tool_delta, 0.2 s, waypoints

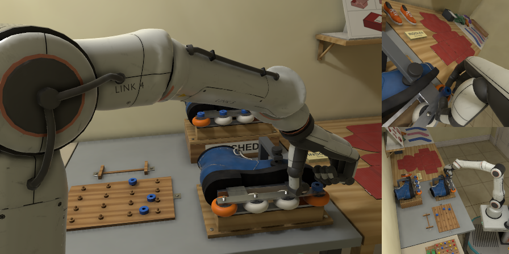R 259 423 616, 2 100 0, 91 -2 40, 15, tips 25 43 155, 24 97 158, 9 62 105, -14 57 94, -30 56 85. Base. Camera 516, -2 38 93, 100 5 0

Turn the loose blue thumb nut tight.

R484513502501500500498t499499500i500494498m500500500r500501500l500500500 B500500500
